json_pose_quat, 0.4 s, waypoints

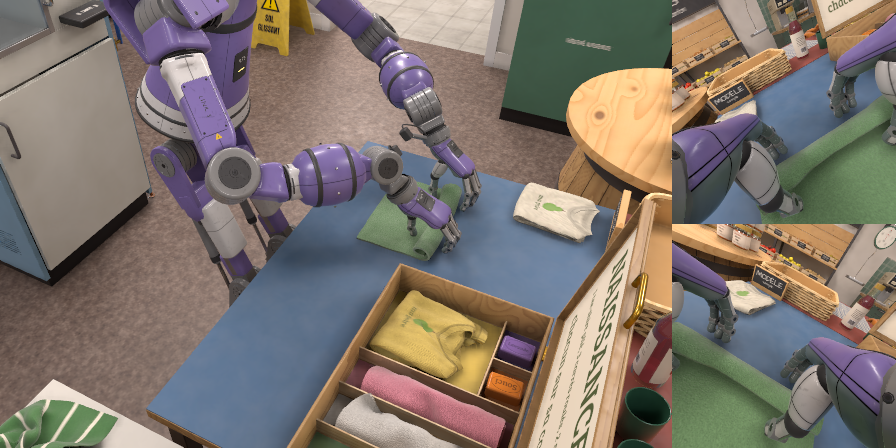R 544 -60 821, 1 16 -99, 100 9 3, 61, tips 15 9 124, 21 84 125, 4 85 125, -13 85 122. L 540 73 823, 1 -16 -99, -100 8 -3, 60, tips 15 -10 125, 21 -84 125, 4 -84 126, -12 -85 122. Base. Camera 787 -1004 1699, -33 67 -66, 89 45 0
{"right": {"position": [0.544, -0.060, 0.821], "rotation": [0.048, -0.673, -0.735, -0.062], "gripper": 0.061, "thumb": [0.015, 0.009, 0.124], "index": [0.021, 0.084, 0.125], "middle": [0.004, 0.085, 0.125], "ring": [-0.013, 0.085, 0.122]}, "left": {"position": [0.540, 0.073, 0.823], "rotation": [0.049, 0.675, -0.734, 0.065], "gripper": 0.060, "thumb": [0.015, -0.010, 0.125], "index": [0.021, -0.084, 0.125], "middle": [0.004, -0.084, 0.126], "ring": [-0.012, -0.085, 0.122]}, "base": [0.000, 0.000, 0.000]}

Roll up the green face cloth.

{"right": {"position": [0.447, -0.060, 0.839], "rotation": [-0.035, -0.657, -0.737, -0.155]}, "left": {"position": [0.440, 0.073, 0.840], "rotation": [-0.037, 0.660, -0.734, 0.157], "thumb": [0.015, -0.009, 0.125]}}
